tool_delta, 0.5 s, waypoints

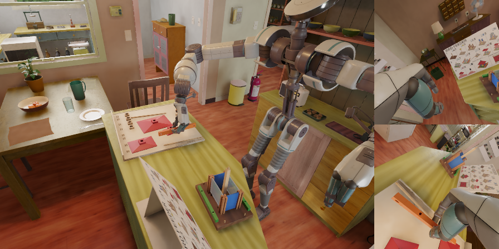R -48 733 1012, -41 91 9, 34 24 -91, 8, tips 20 30 156, 29 58 148, 6 58 147. L 406 474 365, 0 100 0, 77 0 63, 15, tips 21 -33 153, 23 -83 155, 8 -54 93. Base. Camera 822, 1 56 83, 100 -2 0

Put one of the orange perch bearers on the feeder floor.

R470564402500500501492t500511498i500492496m501496497 L500500501500500500499t500500500i500501500m500500500 B500500500
